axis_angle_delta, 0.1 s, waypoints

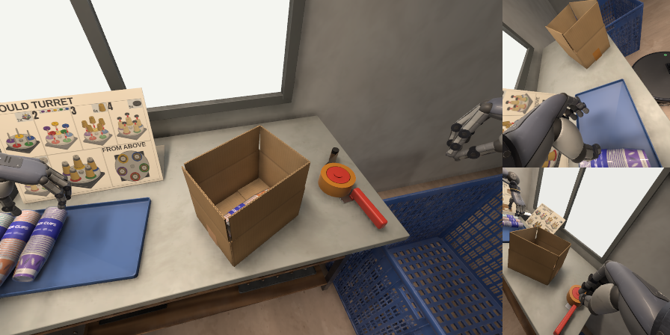R 467 -344 1108, 5 33 -94, 74 62 26, 0, tips 15 41 124, 21 51 126, 4 49 125, -12 51 122, -28 53 109. L 402 488 960, -16 15 -98, -50 84 21, 62, tips 15 -8 124, 21 -85 125, 4 -85 125, -12 -86 121, -28 -88 109. Base. Head 4 46. Camera 131 5 1391, 70 4 -72, 6 -100 0

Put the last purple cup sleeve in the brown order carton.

right position: 0.0 0.1 -0.1; gripper: 0.0; thumb: 0.0 0.2 -0.1; index: -0.1 -0.2 -0.1; middle: 0.0 0.0 0.0; ring: 0.0 0.0 0.0; little: 0.0 0.1 0.0
left position: -1.4 6.9 -4.0; rotation: -0.04 -0.20 -0.98 17.0; thumb: 0.0 0.0 0.0; middle: -0.1 0.0 0.0; ring: 0.0 0.1 0.0
base: 0.0 0.0 0.0
head: -0.4 -0.2
